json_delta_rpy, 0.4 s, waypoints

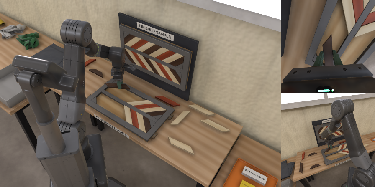R 443 -286 79, 0 0 -100, -94 33 0, 30. Base. Camera -690 -170 1124, 70 -15 -70, -21 -98 -1

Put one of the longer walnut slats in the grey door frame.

{"arm": {"position": {"x": -64.1, "y": -64.2, "z": -4.4}, "rotation": {"roll": 0.0, "pitch": 0.4, "yaw": 11.4}, "grip": 0.19}, "base": {"forward": -0.1, "left": 0.2, "turn_left": 0.0}}
